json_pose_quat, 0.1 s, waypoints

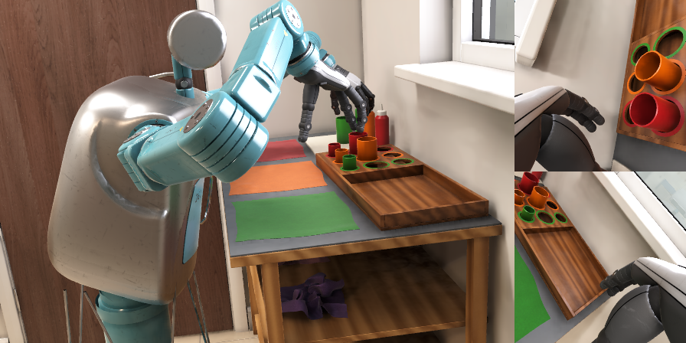R 480 -180 218, 0 0 -100, 87 50 0, 96, tips 15 -12 123, 21 106 124, 4 106 125. L 586 385 144, 15 29 -94, -90 44 -1, 72, tips 15 -3 124, 21 -90 126, 4 -91 126. Base. Camera 405 -1194 442, -6 96 -28, 100 4 -9
{"right": {"position": [0.480, -0.180, 0.218], "rotation": [0.000, -0.500, -0.866, -0.002], "gripper": 0.096, "thumb": [0.015, -0.012, 0.123], "index": [0.021, 0.106, 0.124], "middle": [0.004, 0.106, 0.125]}, "left": {"position": [0.586, 0.385, 0.144], "rotation": [0.144, -0.521, 0.837, 0.086], "gripper": 0.072, "thumb": [0.015, -0.003, 0.124], "index": [0.021, -0.090, 0.126], "middle": [0.004, -0.091, 0.126]}, "base": [0.000, 0.000, 0.000]}

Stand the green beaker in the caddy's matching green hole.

{"right": {"rotation": [0.002, -0.503, -0.864, -0.001]}, "left": {"position": [0.583, 0.443, 0.145], "rotation": [0.116, -0.536, 0.833, 0.074]}}
